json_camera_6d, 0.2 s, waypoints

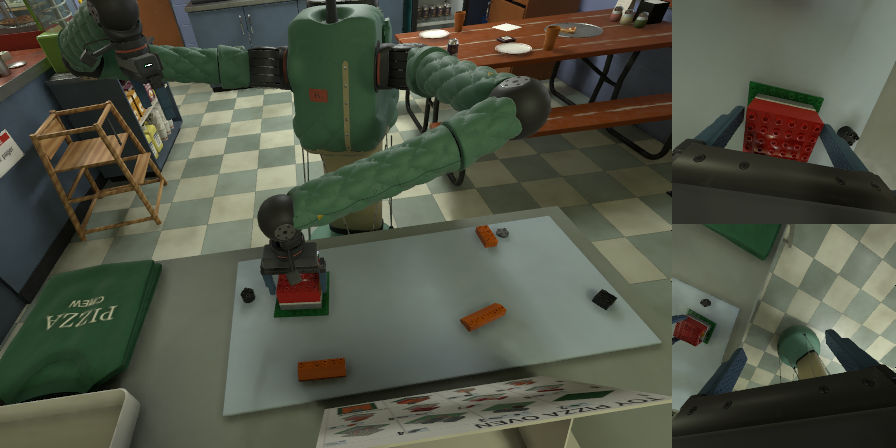R -423 -274 853, 8 74 66, -73 -41 55, 110. L -85 142 811, 8 74 67, -100 6 5, 105. Base. Camera 715, -8 -74 -66
{"right": {"position": [-0.423, -0.274, 0.853], "rotation": [-0.679, 0.529, -0.510, -0.730, -0.408, 0.549], "gripper": 0.110}, "left": {"position": [-0.085, 0.142, 0.811], "rotation": [-0.002, 0.674, -0.739, -0.997, 0.055, 0.052], "gripper": 0.105}, "base": [0.000, 0.000, 0.000]}

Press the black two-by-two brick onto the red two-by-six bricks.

{"right": {"position": [-0.423, -0.274, 0.853], "rotation": [-0.679, 0.529, -0.509, -0.730, -0.408, 0.549], "gripper": 0.110}, "left": {"position": [-0.084, 0.119, 0.791], "rotation": [0.026, 0.669, -0.743, -0.997, 0.075, 0.033], "gripper": 0.105}, "base": [0.000, 0.000, 0.000]}
